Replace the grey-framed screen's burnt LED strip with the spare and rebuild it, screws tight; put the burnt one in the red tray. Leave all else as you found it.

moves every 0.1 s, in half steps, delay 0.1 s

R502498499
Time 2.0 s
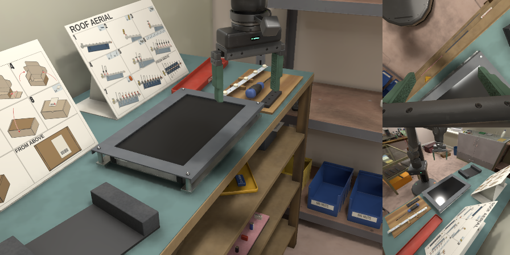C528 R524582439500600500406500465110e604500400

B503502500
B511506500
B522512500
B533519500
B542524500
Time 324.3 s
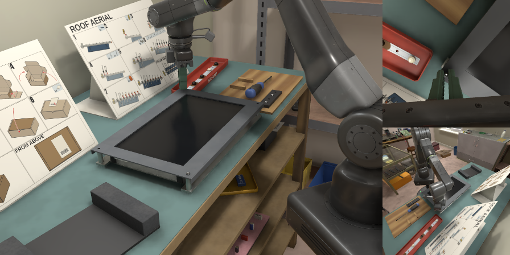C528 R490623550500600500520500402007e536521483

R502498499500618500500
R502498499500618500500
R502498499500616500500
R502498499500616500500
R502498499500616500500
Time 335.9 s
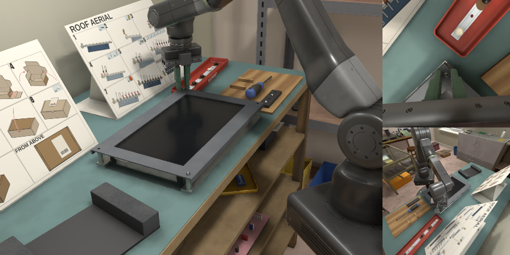C528 R490624550500600500592500540015e536521483

hold
hold
R502498499500500500500
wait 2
R502498499501548502500
R502498499501596502500
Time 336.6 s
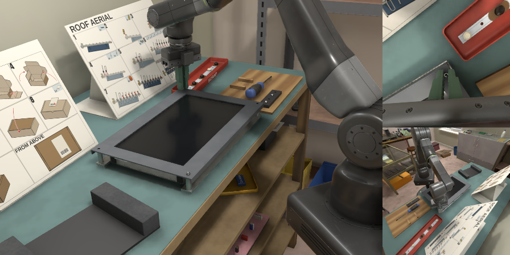C528 R490623550501600500585499553007e536521483

R502498499500614500500
R502498499500614500500
R502498499501614502500
R502498499501616502500
R502498499500616500500
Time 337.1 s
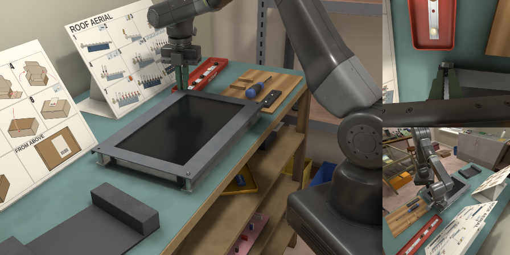C528 R490624550500600500591500458007e536521483

R502498499500616500500
R502498499501614502500
R502498499501614502500
R502498499500616500500
R502498499498616501500
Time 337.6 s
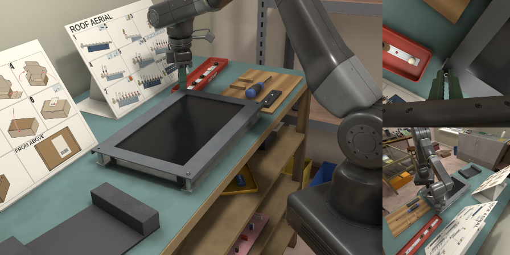C528 R490624550500600500505500400007e536521483

R502498499500616500500
R502498499500614500500
R502498499501614502500
R502498499501616502500
R502498499500616500500
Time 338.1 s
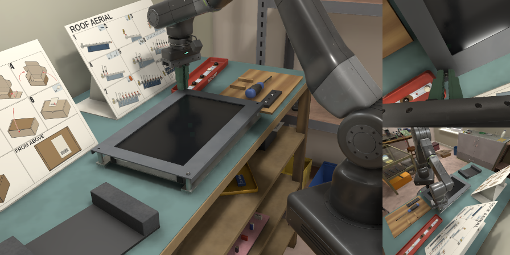C528 R490624550500600500414500448007e536521483

R502498499500616500500
R502498499501616502500
R502498499501614502500
R502498499500614500500
R502498499500616500500
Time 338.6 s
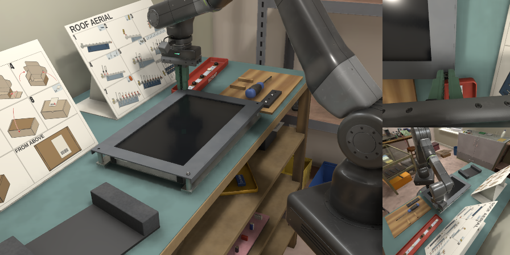C528 R490624550500600500414500552007e536521483

R502498499501616502500
R502498499501614502500
R502498499500614500500
R502498499500612500500
R502498499500592500500
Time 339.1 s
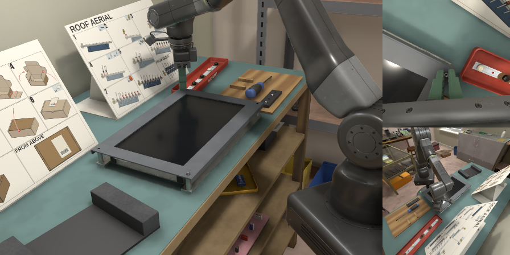C528 R490624550500600500505500600007e536521483

R502498499500566500510
R502498499500536500508
hold
hold
hold
